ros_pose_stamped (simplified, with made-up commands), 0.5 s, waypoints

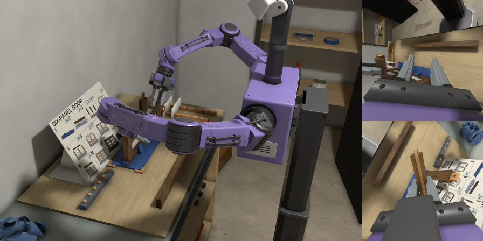R 499 -14 1139, 9 53 -84, 71 56 43, 21. L 459 191 1123, -40 -59 -70, 11 72 -68, 40. Base. Camera -21 1411 1924, 24 -84 -49, -96 -29 3
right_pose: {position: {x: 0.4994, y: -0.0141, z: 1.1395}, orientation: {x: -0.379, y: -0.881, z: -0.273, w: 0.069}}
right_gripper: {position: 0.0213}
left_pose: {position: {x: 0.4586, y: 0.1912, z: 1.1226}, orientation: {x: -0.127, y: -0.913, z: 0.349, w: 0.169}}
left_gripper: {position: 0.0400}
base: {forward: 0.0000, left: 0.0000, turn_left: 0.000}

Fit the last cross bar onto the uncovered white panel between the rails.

right_pose: {position: {x: 0.5822, y: -0.0284, z: 1.1910}, orientation: {x: -0.656, y: -0.753, z: -0.044, w: 0.025}}
right_gripper: {position: 0.0003}
left_pose: {position: {x: 0.4589, y: 0.2398, z: 1.1224}, orientation: {x: -0.128, y: -0.913, z: 0.347, w: 0.171}}
